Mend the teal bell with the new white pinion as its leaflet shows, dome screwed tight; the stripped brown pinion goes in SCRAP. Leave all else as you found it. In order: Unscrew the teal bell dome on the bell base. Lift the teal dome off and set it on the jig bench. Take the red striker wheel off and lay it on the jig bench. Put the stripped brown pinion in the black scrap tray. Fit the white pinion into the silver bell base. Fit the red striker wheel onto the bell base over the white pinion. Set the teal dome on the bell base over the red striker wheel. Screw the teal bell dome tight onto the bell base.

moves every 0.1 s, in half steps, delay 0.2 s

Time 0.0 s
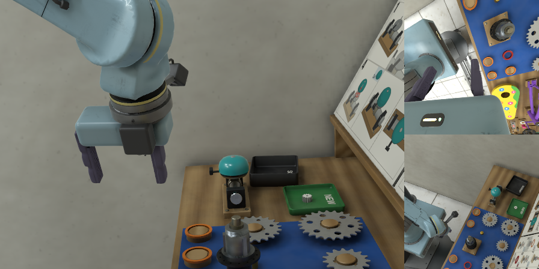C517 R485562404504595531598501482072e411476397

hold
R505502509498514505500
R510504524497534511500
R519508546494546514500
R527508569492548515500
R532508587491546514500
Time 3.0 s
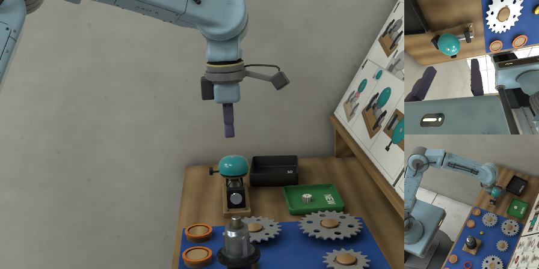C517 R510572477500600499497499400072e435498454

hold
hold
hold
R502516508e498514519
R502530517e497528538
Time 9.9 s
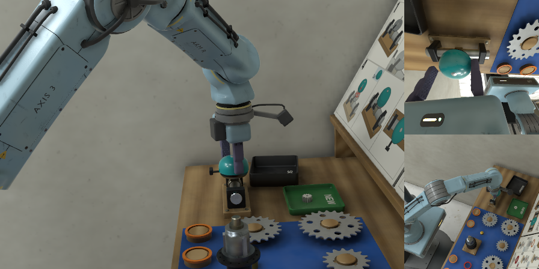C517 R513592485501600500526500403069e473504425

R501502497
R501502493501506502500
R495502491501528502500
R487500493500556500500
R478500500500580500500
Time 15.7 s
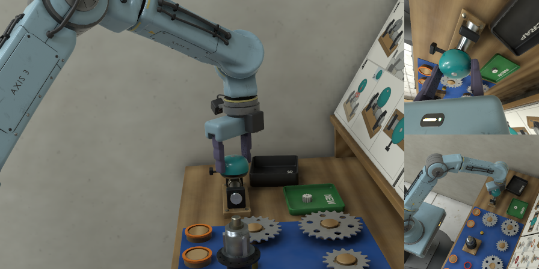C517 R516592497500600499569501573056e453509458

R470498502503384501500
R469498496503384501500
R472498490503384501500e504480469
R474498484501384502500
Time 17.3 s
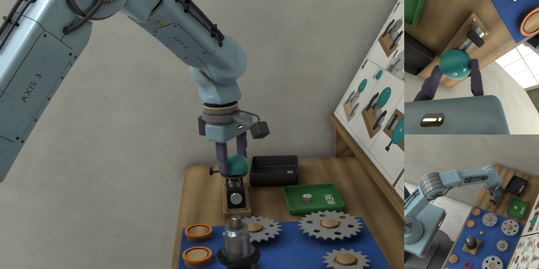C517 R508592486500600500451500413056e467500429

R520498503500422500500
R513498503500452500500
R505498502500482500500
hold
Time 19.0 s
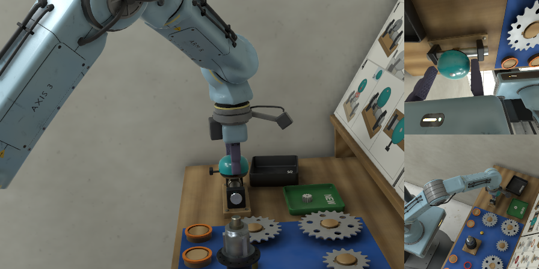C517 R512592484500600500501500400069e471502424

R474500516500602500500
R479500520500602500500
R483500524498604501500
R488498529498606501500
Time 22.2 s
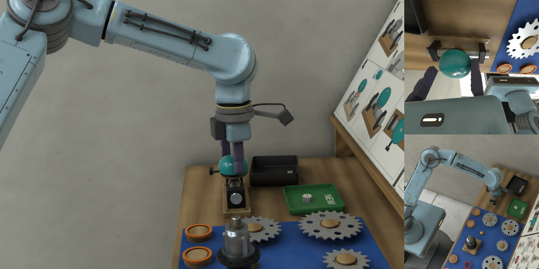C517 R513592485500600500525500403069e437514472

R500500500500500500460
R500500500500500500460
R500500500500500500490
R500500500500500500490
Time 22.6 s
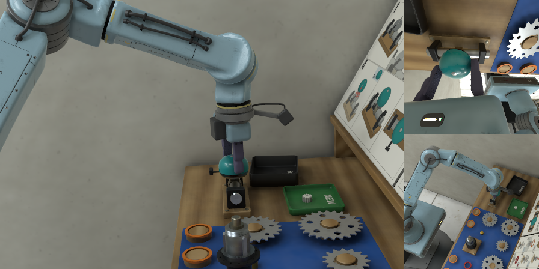C517 R513592485500600500525500403057e437514472

R503500501500492500490
R508500503500468500500
R513502507500440500500
R518502513500410500500
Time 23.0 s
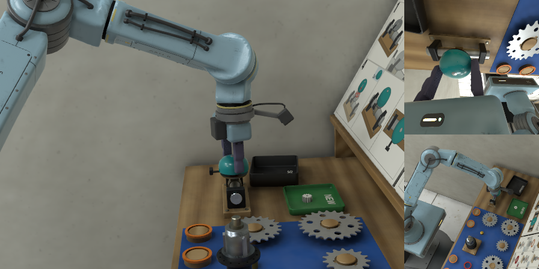C517 R513592485500600500531500405056e437514471

R519502519500392500500
R516502526500386500500
R510502528500384500500
R504502529502384499500
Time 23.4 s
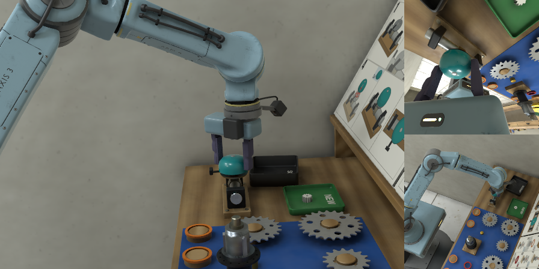C517 R517592488500600500585500447056e444511466

R498502530502384499500
R491502530502384499500
R483500529502382499500
R479500524502382499500
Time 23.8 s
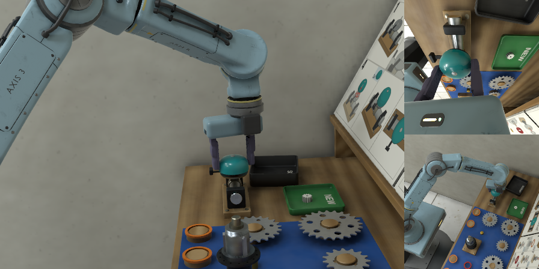C517 R518592494500600499595500532056e450510460

R474500520503384501500
R471500513503384501500
R470500507503382501500
R469500500503384501500
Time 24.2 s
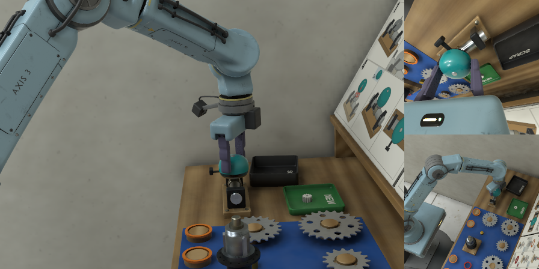C517 R514592498500600499535501594056e454507456

R470502495503386501500
R473502487503384501500e506482468
R476502483501384502500
R480502479501386502500
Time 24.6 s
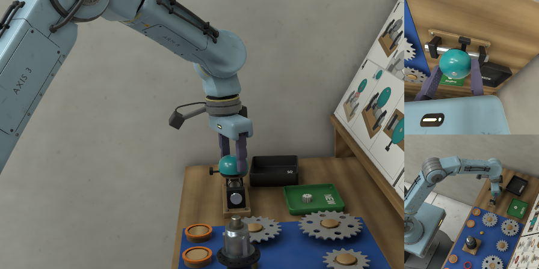C517 R508592498501600499450501586056e456504449

R488502477501390502500
R493502474501390502500
R498502474501392502500
R505502475501394502500
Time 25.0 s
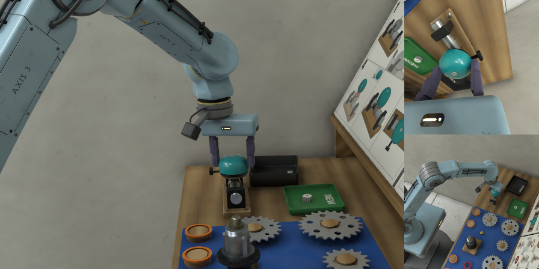C517 R505592493501600500402501518056e458500441

R510502477499394503500
R514502479498396501500
R518502482500398500500
R520502487500398500500
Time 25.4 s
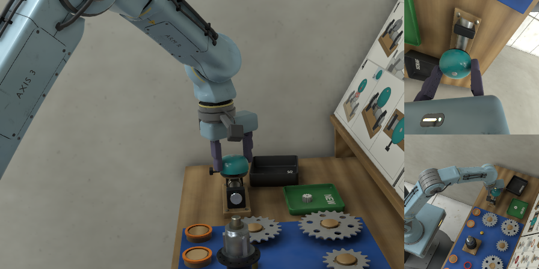C517 R506592488500600500419500441056e462499433

R524502490500398500500
R525502496500402500500
R522502500500412500500
R517502502500430500500
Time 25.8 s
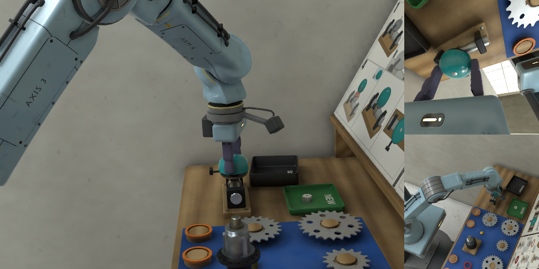C517 R510592485500600500483500401056e469501426

R511502503500460500500
hold
hold
R501502502500500500500
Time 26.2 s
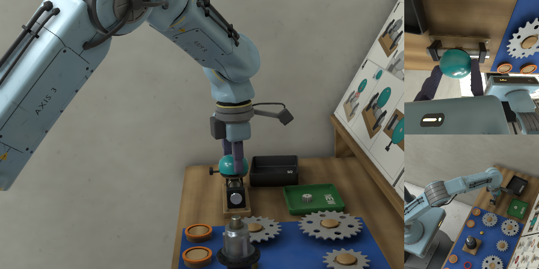C517 R513592485500600500526500403056e474504424

hold
hold
R501502502500502500513
hold
hold
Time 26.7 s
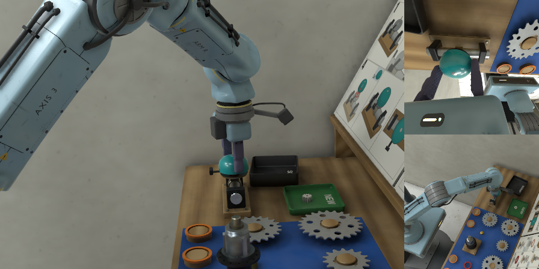C517 R513592485500600500526500404057e474504424

hold
R500502500
R501502497
R499500494500506500500
R494500492500530500500
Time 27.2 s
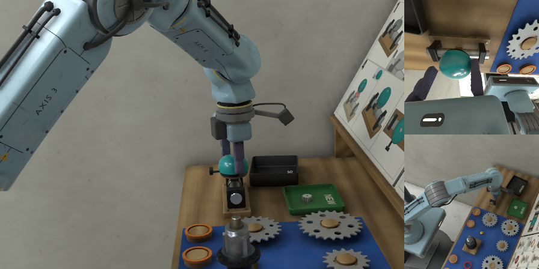C517 R514592485500600500526500403069e474504424

R485500497500558500500
R478500500500580500500
R472500503500594500500
R472500508498600501500e461482529
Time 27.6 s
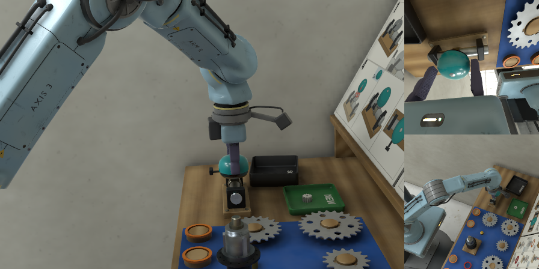C517 R511592484500600500496500400069e472503424

R474498516498602501500
R477498521500604500500
R482500523500604500500
R486500525500606500500
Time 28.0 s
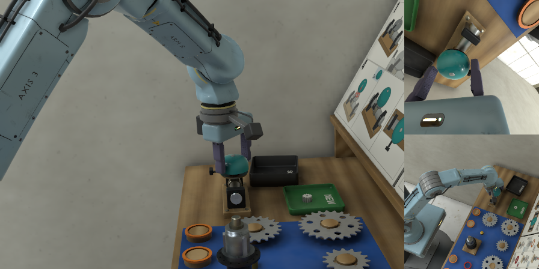C517 R506592486500600500428499430069e464499430

R492500529498606501500
R498500530498606501500
R503502532499608498500
R508500529499610498500
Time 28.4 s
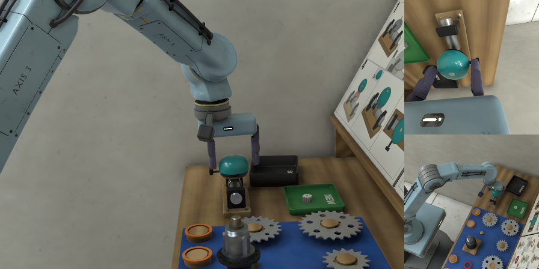C517 R503592492499600500400499503069e459499437

R516498528500614500500
R524502524498616501500
R528502519498616501500
R531500511500616500500
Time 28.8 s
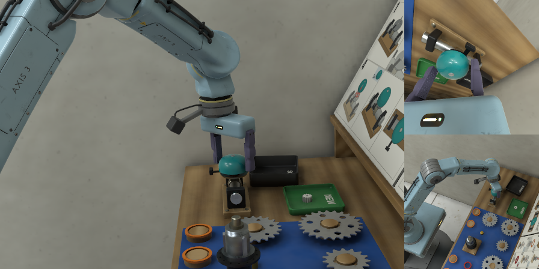C517 R506592498500600500436500577069e456502446

R533500503500616500500
R532500497500616500500
R531500491500614500500
R529500483500616500500
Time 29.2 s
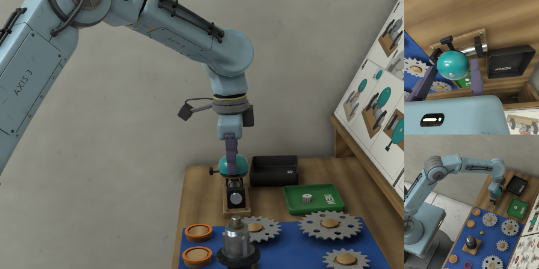C517 R513592500500600500520500598069e455507454

R526502476500618500500e486514525
R518500473500616500500
R509500470500614500500
R505500466500616500500
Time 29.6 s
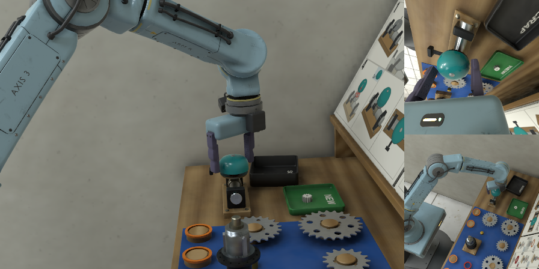C517 R519592496500600500589500546069e453510459

R499500467500616500500
R491500469498616501500
R484500472498616501500
R479500477500612500500
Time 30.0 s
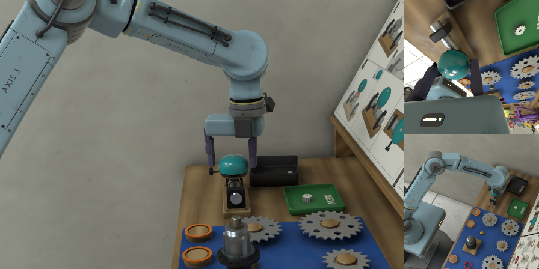C517 R519592489500600500592500461069e448511463

R477500485500598500500
R479502495500576500500
R489502501500542500500
R496500500500514500500
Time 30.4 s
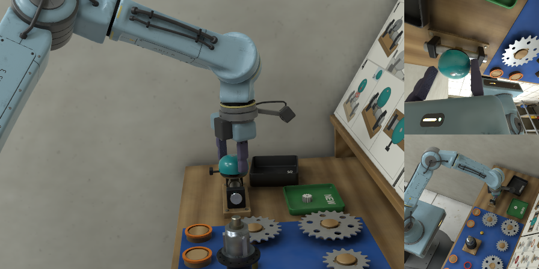C517 R514592485500600500537500407069e440513469

hold
hold
R500500500500500500460
R500500500500500500460
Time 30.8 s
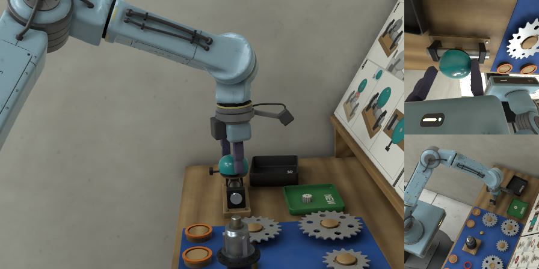C517 R513592485500600500525500403069e437514471

R500500500500500500460
R500500500500498500460
R500500500500498500490
R500500500500500500490
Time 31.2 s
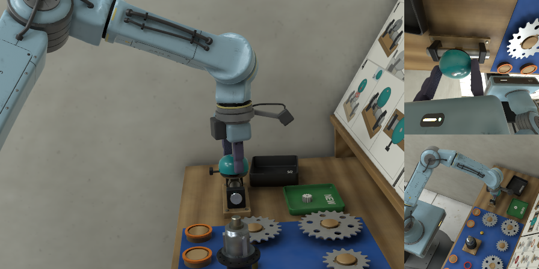C517 R513592485500600500525500403057e437514471

R500500500500498500490
R505500502500474500500
R510500506499444498500
R515500512499416498500
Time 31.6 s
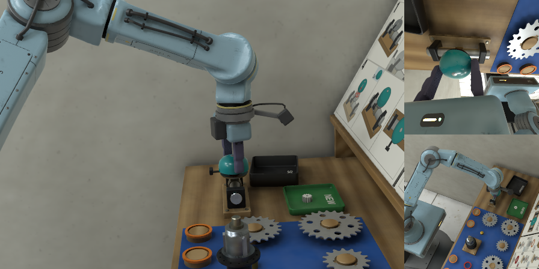C517 R513592485500600500528500404056e437514471

R518500518498394501500
R515500524498384501500
R510500528500382500500
R504500529502384499500
